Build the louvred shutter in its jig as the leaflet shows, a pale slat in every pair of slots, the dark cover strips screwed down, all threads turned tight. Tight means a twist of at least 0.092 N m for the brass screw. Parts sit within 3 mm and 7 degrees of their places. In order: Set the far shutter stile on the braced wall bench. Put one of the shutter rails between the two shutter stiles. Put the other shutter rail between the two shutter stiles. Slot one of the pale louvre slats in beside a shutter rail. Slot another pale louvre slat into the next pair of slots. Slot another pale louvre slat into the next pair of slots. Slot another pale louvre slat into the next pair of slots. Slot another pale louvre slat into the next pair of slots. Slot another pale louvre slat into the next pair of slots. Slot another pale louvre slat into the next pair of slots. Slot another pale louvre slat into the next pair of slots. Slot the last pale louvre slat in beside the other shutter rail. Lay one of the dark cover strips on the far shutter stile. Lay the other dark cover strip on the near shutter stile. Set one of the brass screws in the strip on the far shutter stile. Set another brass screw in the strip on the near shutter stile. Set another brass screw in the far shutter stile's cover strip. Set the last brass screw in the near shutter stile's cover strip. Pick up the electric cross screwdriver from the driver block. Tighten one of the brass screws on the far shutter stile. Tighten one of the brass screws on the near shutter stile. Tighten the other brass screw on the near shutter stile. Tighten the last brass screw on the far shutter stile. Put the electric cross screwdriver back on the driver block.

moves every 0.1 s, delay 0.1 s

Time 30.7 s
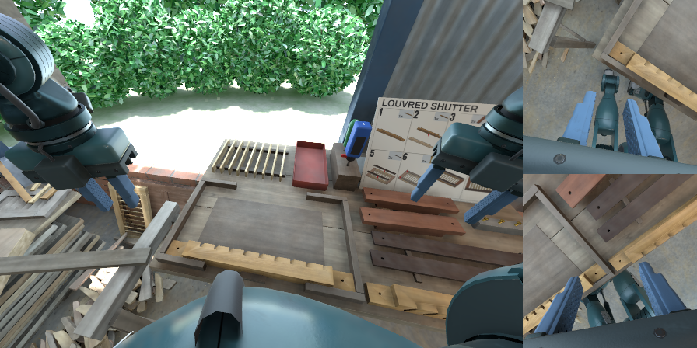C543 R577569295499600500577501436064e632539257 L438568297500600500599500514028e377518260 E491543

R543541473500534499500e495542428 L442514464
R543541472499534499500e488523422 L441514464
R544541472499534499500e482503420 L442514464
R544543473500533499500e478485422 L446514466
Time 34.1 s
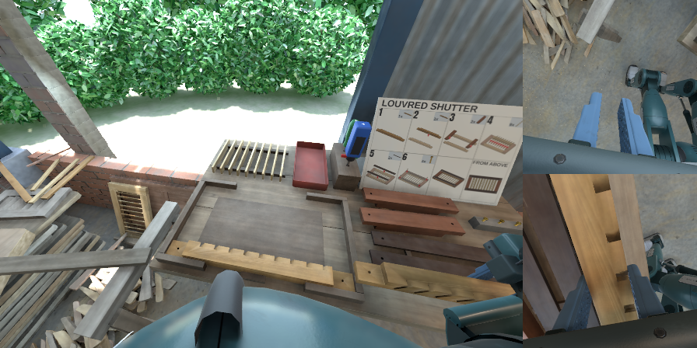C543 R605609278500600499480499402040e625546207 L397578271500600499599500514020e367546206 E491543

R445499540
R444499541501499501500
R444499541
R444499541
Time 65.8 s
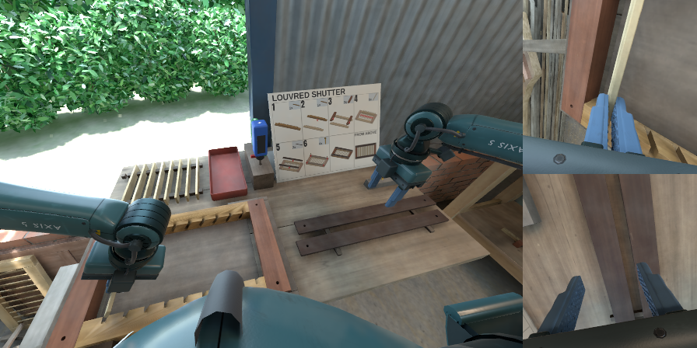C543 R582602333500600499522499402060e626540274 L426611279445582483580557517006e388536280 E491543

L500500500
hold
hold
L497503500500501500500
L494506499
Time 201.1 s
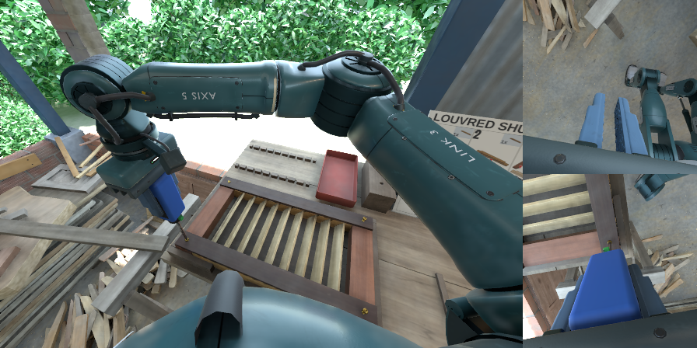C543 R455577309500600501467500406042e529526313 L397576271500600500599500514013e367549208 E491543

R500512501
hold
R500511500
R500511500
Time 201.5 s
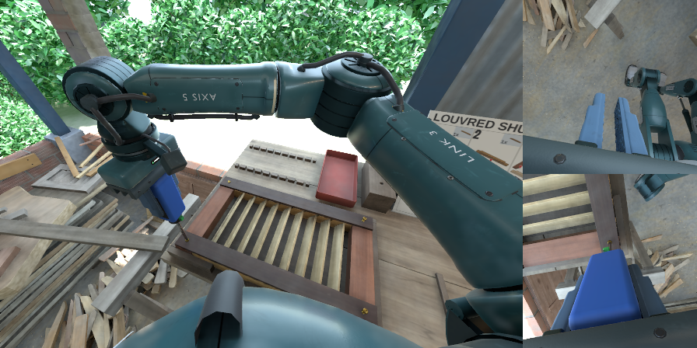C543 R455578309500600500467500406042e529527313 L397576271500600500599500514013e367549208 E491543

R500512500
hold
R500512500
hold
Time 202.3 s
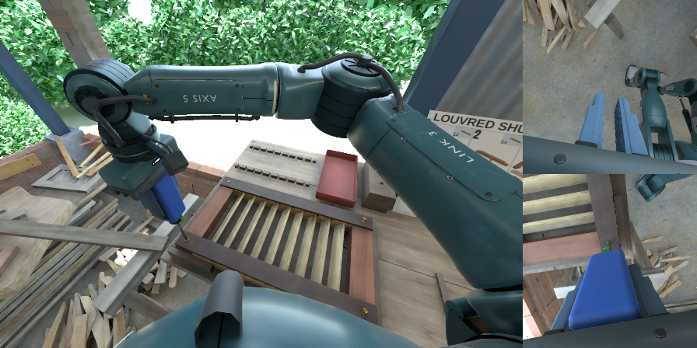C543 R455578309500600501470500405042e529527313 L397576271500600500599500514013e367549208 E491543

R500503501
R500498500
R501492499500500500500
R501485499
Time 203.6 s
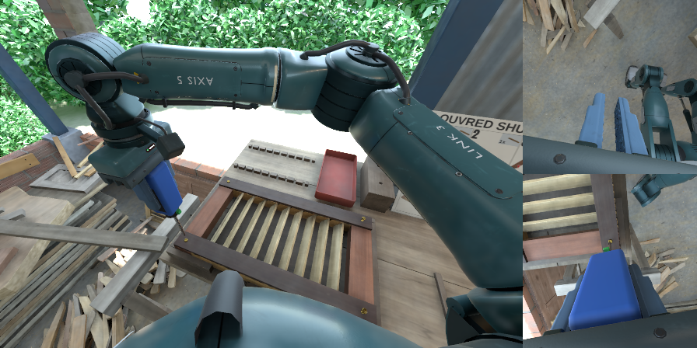C543 R455572309500600500472500404042e529524312 L397576271501600500599499514013e368549208 E491543

B488473467
B486469463
B485467460
R500499499 B484466458
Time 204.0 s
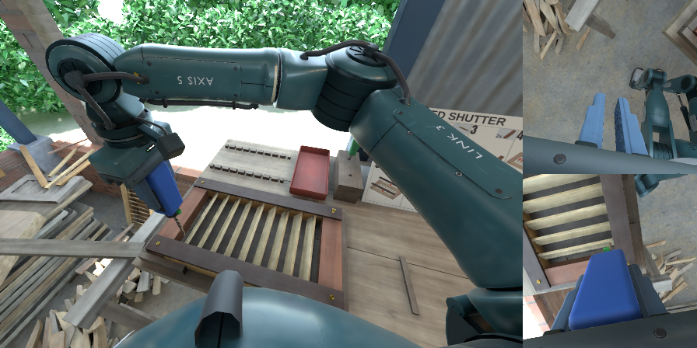C543 R455572309500600500472500404042e529524312 L397576271501600500599499514013e367549208 E491543

B485467459
B486469462
B488474468
B491480475
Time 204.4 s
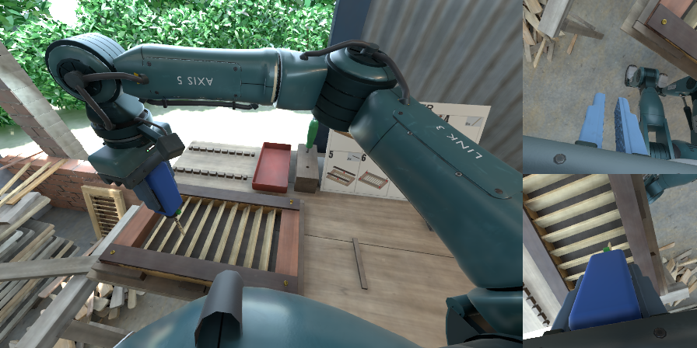C543 R455572309500600500472500404042e529524312 L397576271500600500599500514013e367549208 E491543

B494487484
hold
hold
hold
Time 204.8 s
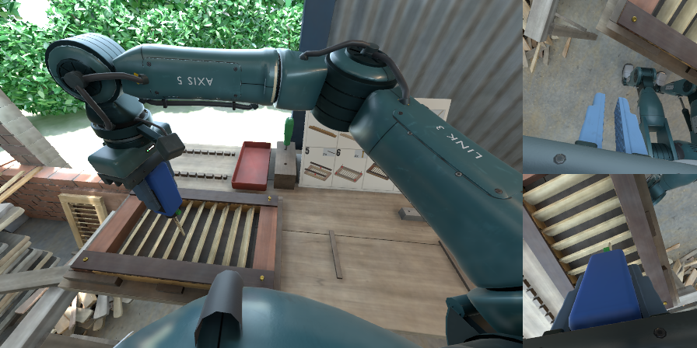C543 R455572309500600500472500404042e528524312 L397576271500600500599500514013e367549208 E491543

hold
hold
R504498498
R510498495
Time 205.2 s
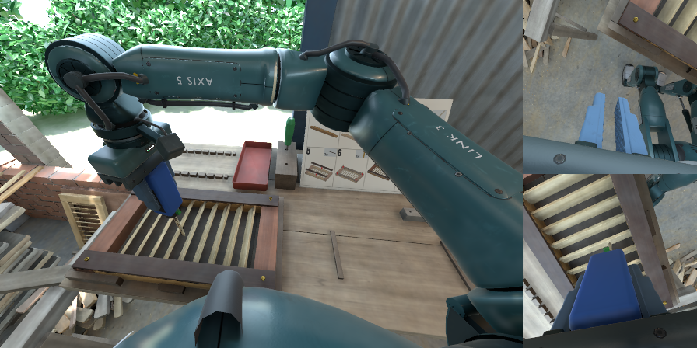C543 R455572309500600500472500404042e529524312 L397576271500600500599500514013e367549208 E491543

R524497488
R539496482
R550494476
R556494473
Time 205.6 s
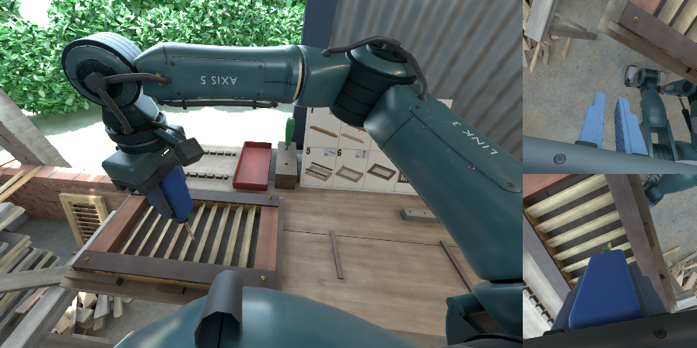C543 R464571304500600500472500404042e538523315 L397576271501600500599499514013e367549208 E491543

R559494472
R559496472
R555503474500500500500
R547510477
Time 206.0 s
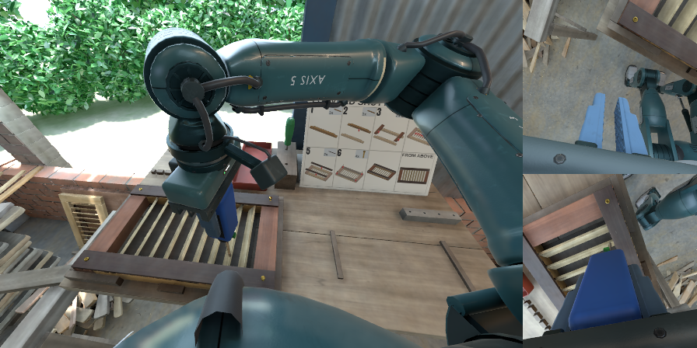C543 R487569292500600500472500404042e558522317 L397576271501600500599499514013e367549208 E491543

R532509484
R517503491
R506499497
hold
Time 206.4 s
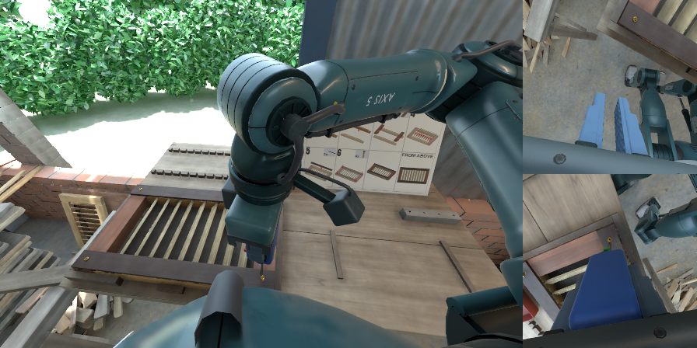C543 R501573285499600500472500404042e569524316 L397576271501600500599500514013e367549208 E491543

hold
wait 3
R499499500
hold
hold
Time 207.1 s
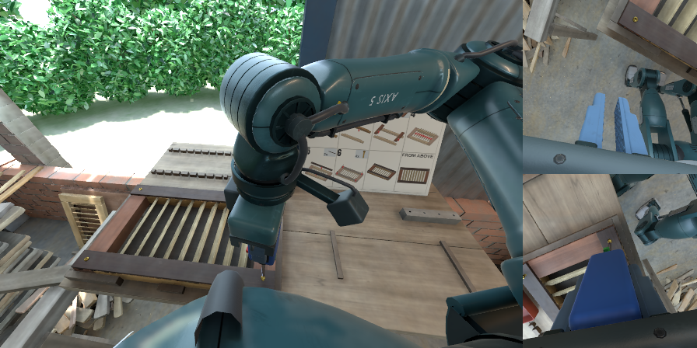C543 R502572285500600500472500404042e570524316 L397576271500600500599500514013e367549208 E491543

hold
R500502499
R500507499
R500509500
R500508500
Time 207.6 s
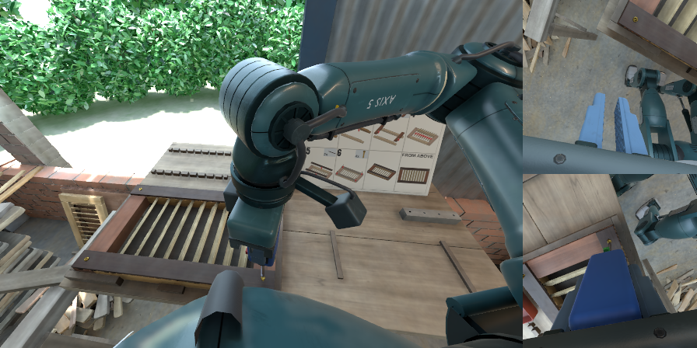C543 R502574285500600500472500404042e569524316 L397576271500600500599500514013e367549208 E491543

R500507500
R500508500
R500509500
hold
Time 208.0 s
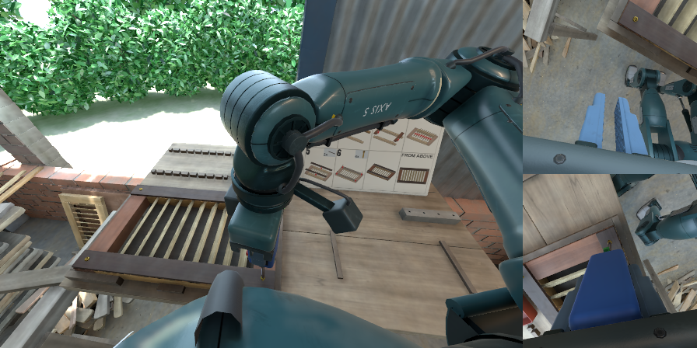C543 R502575285500600500472500404042e569525317 L397576271500600500599500514013e367549208 E491543

R500509500
R500509500
R500509500
R500509500
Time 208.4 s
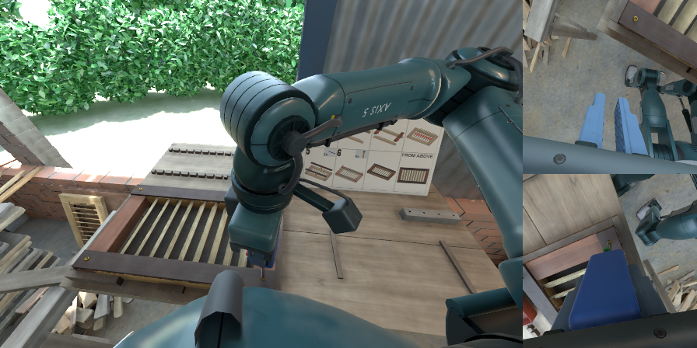C543 R502576285500600500472500404042e569525317 L397576271500600500599500514013e367549208 E491543

hold
R500509500
hold
R500509500
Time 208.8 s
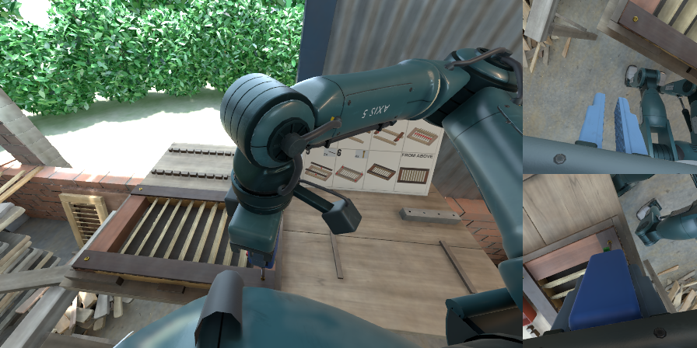C543 R502576285500600500472500404042e569525317 L397576271500600500599500514013e367549208 E491543

hold
R500509500
hold
R500509500
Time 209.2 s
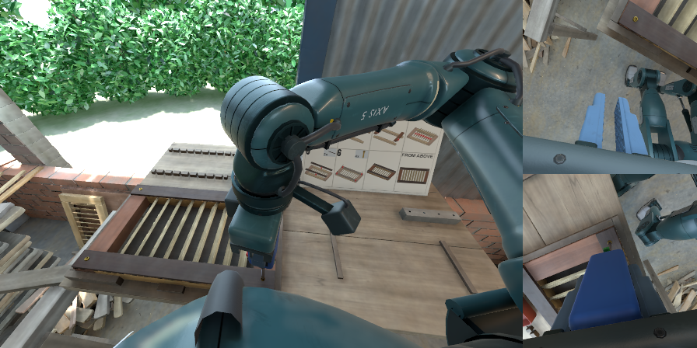C543 R502576285500600500472500404042e569526317 L397576271500600500599500514013e367549208 E491543

hold
R500509500
hold
R500509500
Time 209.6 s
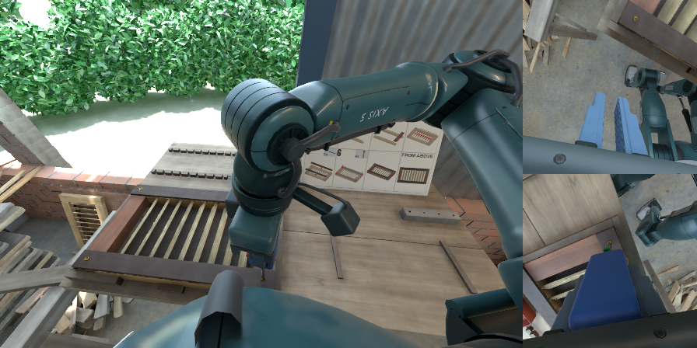C543 R502577285500600500472500404042e569526317 L397576271500600500599500514013e367549208 E491543

hold
R500509500
R500509500
hold
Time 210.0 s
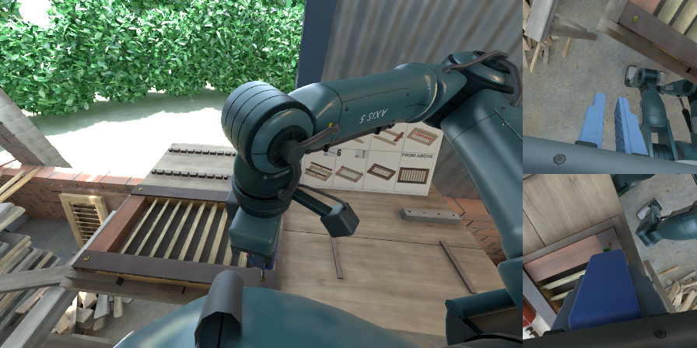C543 R502577285500600500472500404042e569526317 L397576271500600500599500514013e367549208 E491543

R500509500
hold
R500508500
R500509500
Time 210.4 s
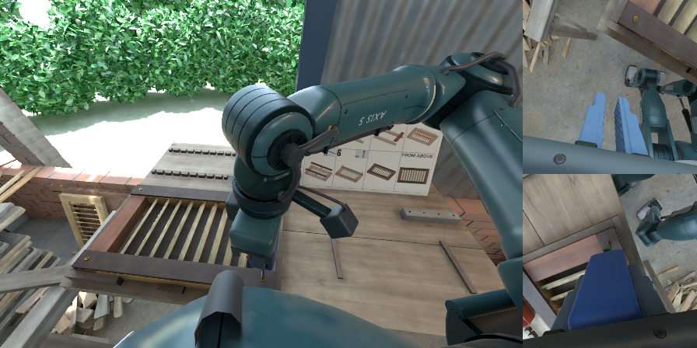C543 R502578285500600500473500404042e569527317 L397576271500600500599500514013e367549208 E491543

hold
hold
R500508499500500500500
R500506500500497500500
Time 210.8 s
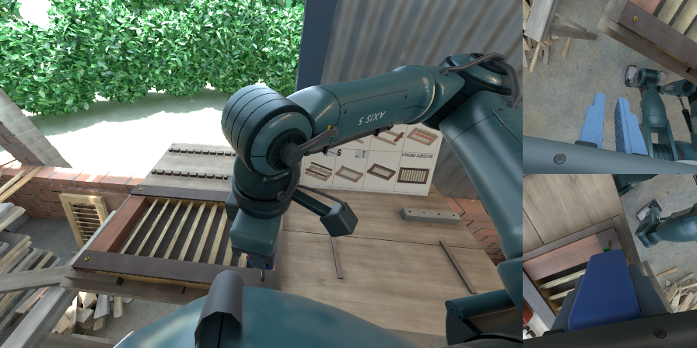C543 R502578285500600500474500403042e569527317 L397576271500600500599500514013e367549208 E491543

R500503500
R500500500
R501495499
R501489499
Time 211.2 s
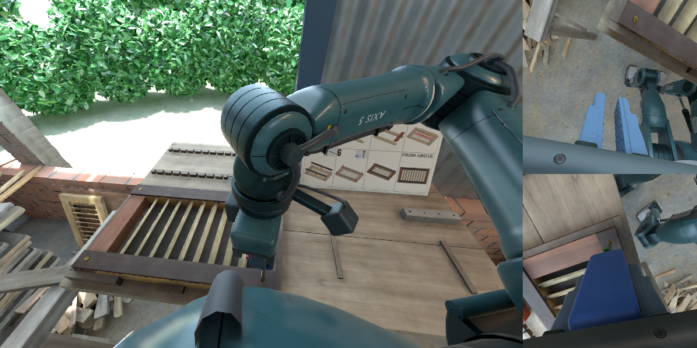C543 R502578285500600500477500403042e569527317 L397576271501600500599500514013e367549208 E491543

R500482500
R500482500
R500488500
hold
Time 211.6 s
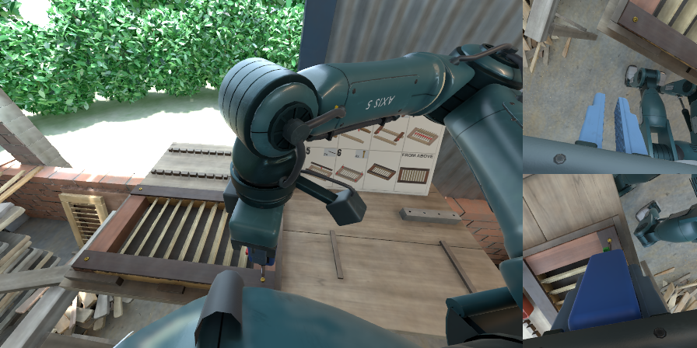C543 R502572285500600500476500403042e569524316 L397576271500600500599500514013e367549208 E491543

hold
hold
R500499505
R501499512
R503498529
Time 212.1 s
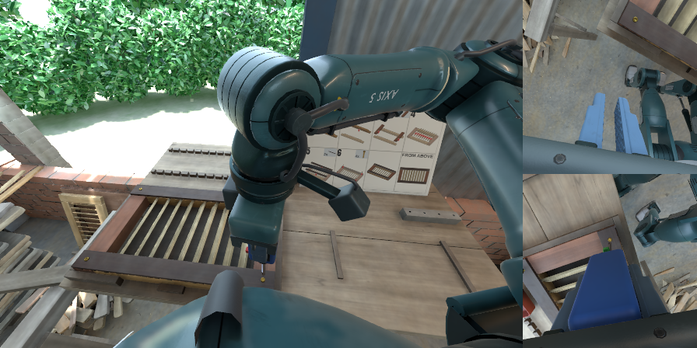C543 R502571285500600500477500403042e569523316 L397576271500600500599500514013e367549208 E491543

R505497545
R507496558
R507496565
R507495567500500500500
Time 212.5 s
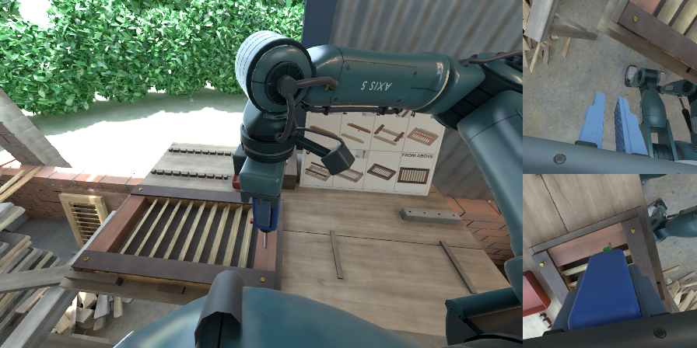C543 R504570302500600500477500403042e576527315 L397576271500600500599500514013e367549208 E491543

R507497567
R507504562
R506512554e496505502
R503510537
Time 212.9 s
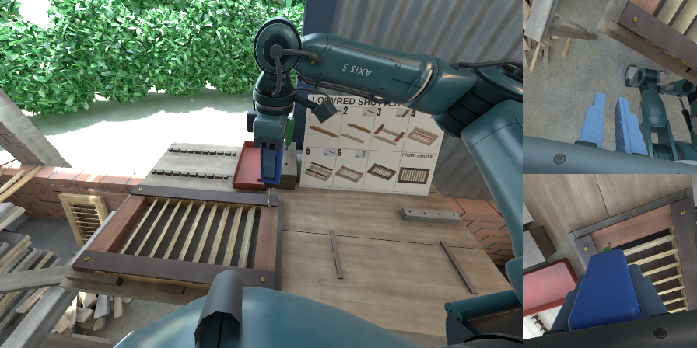C543 R507570329500600499477499403042e579530315 L397576271500600500599500514013e367549208 E491543

R501503520
R500498507
R500498502
hold
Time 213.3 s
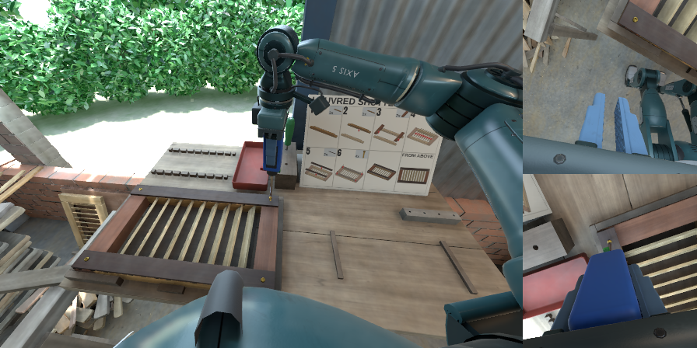C543 R508573340500600499477499403042e577531316 L397576271500600500599500514013e367549208 E491543

hold
hold
R499502499
R499507499
R499510499499500500500
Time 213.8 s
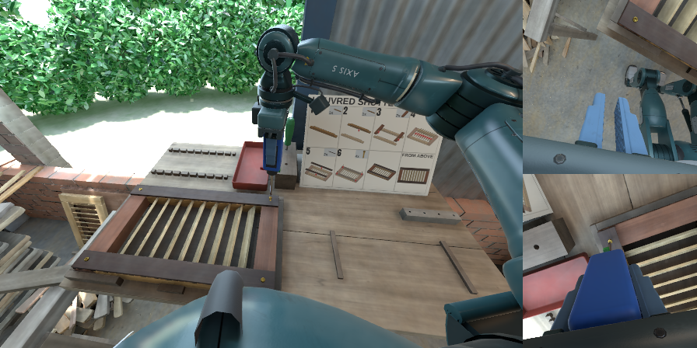C543 R508573340500600500477500403042e577531316 L397576271500600500599500514013e367549208 E491543

R500509500
R500507500
R500509499
R500511500
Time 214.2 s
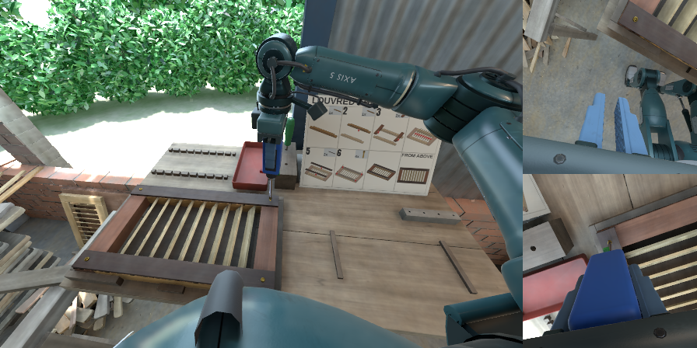C543 R508576340500600500477500403042e577532316 L397576271500600500599500514013e367549208 E491543

R500512500
R500513500
hold
hold
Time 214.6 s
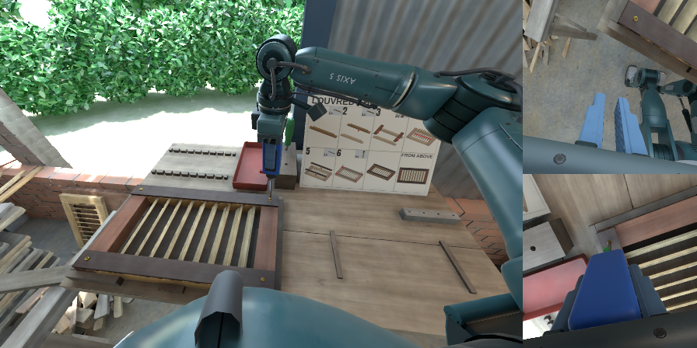C543 R508576340500600500477500403042e577533316 L397576271500600500599500514013e367549208 E491543

R500513500
hold
hold
R500512500
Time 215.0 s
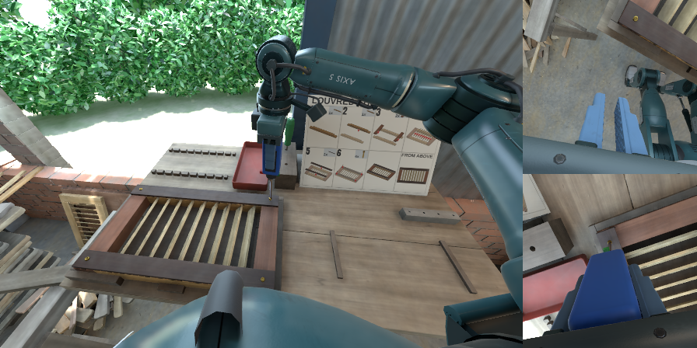C543 R508576340500600500477500403042e577533316 L397576271500600500599500514013e367549208 E491543

R500512500
R500512500
R500513500
hold
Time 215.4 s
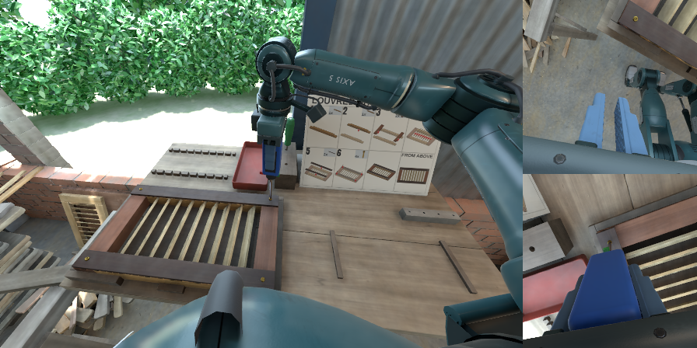C543 R508577340500600500477500403042e577533316 L397576271500600500599500514013e367549208 E491543

hold
R500512500
R500513500
hold
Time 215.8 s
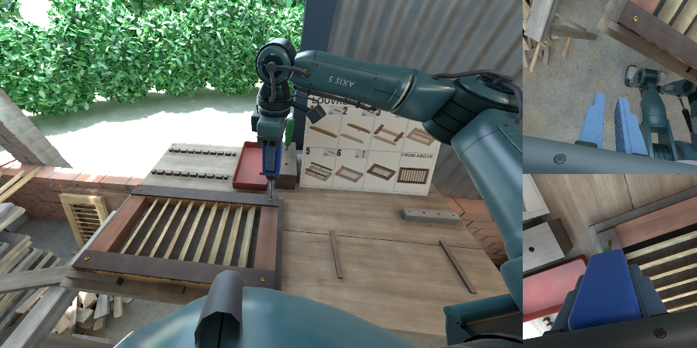C543 R508577340500600500477500403042e577533316 L397576271500600500599500514013e367549208 E491543

hold
R500513500
hold
hold
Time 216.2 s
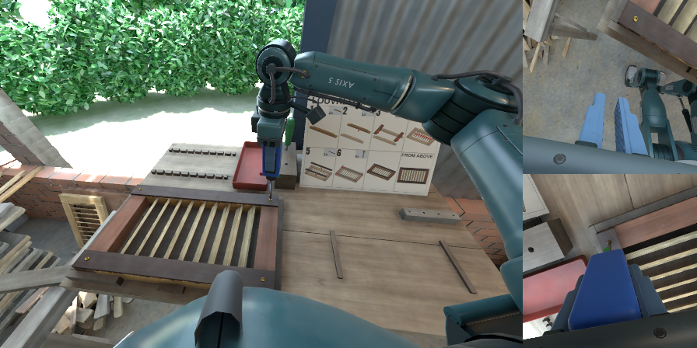C543 R508578340500600500477500403042e577533316 L397576271500600500599500514013e367549208 E491543

R500513500
hold
R500513500
hold
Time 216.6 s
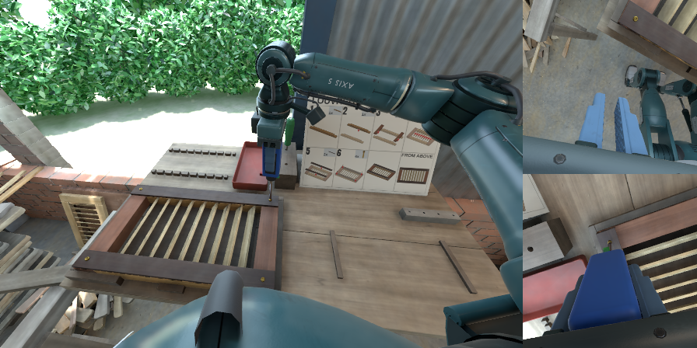C543 R508578340500600500478500402042e577534316 L397576271500600500599500514013e367549208 E491543

hold
hold
R500514500
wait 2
R501512500499499501500
R501511500499497501500
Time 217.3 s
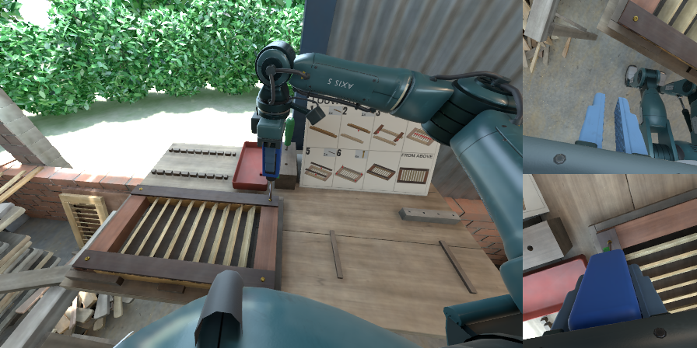C543 R508578340501600500479500402042e577534316 L397576271500600500599500514013e367549208 E491543

R500508500499497501500
R500504500
R500499499
R500494499
